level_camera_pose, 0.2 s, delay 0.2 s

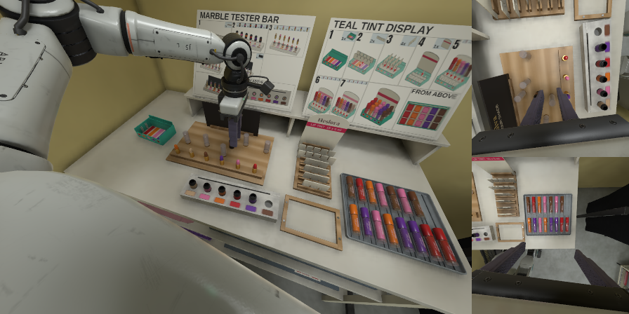R 438 204 86, 0 100 0, 88 0 -47, 128. L -2 380 407, 0 100 -1, -26 -1 -97, 34. Base. Head 28 49. Camera 1336, 0 76 65, 100 0 0
R610551271500600500588500453128 L500595352500600499474499403034 B500500500 E500500

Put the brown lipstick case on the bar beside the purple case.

L496598366500600500474500403034
